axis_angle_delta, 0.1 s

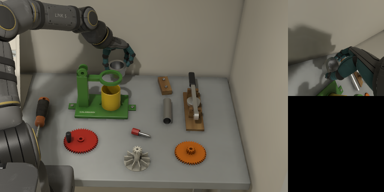R 574 -187 78, 1 0 -100, 49 -87 1, 49, tips 13 8 105, 18 69 105, 3 70 105. Base. Camera -568 -226 911, 77 -3 -64, -1 -100 4

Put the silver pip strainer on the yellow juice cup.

position: -2.0 -1.0 5.7; rotation: -0.01 0.00 -1.00 3.0; gripper: 3.5; thumb: 0.1 1.7 -0.2; index: -0.1 -1.2 -0.1; middle: 0.0 -0.7 -0.1
base: 0.0 0.0 0.0
